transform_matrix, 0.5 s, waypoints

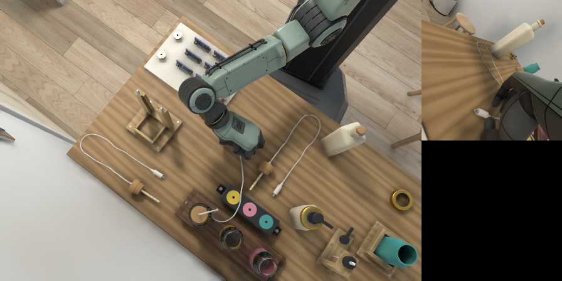R 473 -81 19, 29 10 -95, -23 97 3, 12, tips 22 34 129, 23 78 130, 8 52 90, -13 48 79. Camera 669 -71 1032, -17 -9 -98, -46 89 0
matrix: -0.927 -0.232 0.295 0.473 -0.211 0.972 0.102 -0.081 -0.310 0.032 -0.950 0.019; gripper: 0.012; thumb: 0.022 0.034 0.129; index: 0.023 0.078 0.130; middle: 0.008 0.052 0.090; ring: -0.013 0.048 0.079

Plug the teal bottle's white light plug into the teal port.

matrix: -0.927 -0.232 0.294 0.469 -0.211 0.972 0.100 -0.082 -0.309 0.031 -0.950 -0.002; thumb: 0.023 0.034 0.129; middle: 0.008 0.053 0.090
